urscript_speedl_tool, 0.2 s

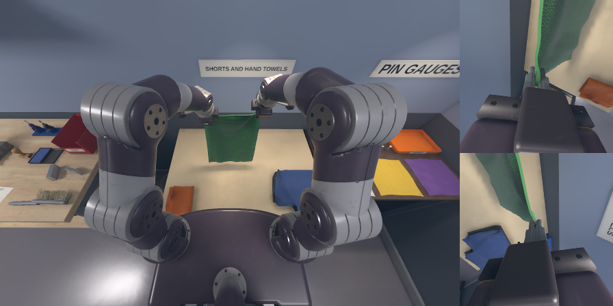R 128 461 519, 0 87 50, 0 -50 87, 2. L -92 497 519, 0 86 51, 0 51 -86, 7. Base. Head 0 56. Camera 1695, 0 83 56, 100 0 0

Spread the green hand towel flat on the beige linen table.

speedl(in_tool([0.008, 0.140, 0.092, -0.39, 0.00, 0.00]), a=5) # right
rq_move(255) # right
speedl(in_tool([-0.012, -0.140, 0.094, 0.39, 0.00, 0.00]), a=5) # left
rq_move(239) # left
set_base([0.000, 0.000, 0.00])
set_head([0.00, 0.00])
